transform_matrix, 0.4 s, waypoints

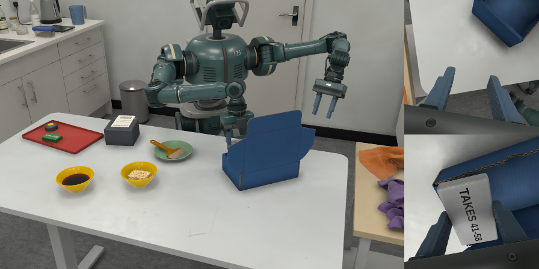R 542 -78 113, 17 0 -99, -1 100 0, 56. L 513 261 183, 26 -37 -89, -82 -58 1, 45. Base. Camera 1720 -516 811, -86 22 -46, 26 97 -2
right matrix: -0.985 -0.008 0.170 0.542 -0.008 1.000 0.002 -0.078 -0.170 0.000 -0.985 0.113; gripper: 0.056
left matrix: 0.517 -0.816 0.257 0.513 -0.727 -0.577 -0.372 0.261 0.452 0.006 -0.892 0.183; gripper: 0.045
base: 0.000 0.000 0.000

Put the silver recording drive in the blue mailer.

right matrix: -0.984 -0.024 0.175 0.566 -0.023 1.000 0.006 -0.043 -0.176 0.002 -0.984 0.113; gripper: 0.050
left matrix: 0.517 -0.817 0.257 0.514 -0.726 -0.577 -0.374 0.262 0.453 0.007 -0.891 0.183
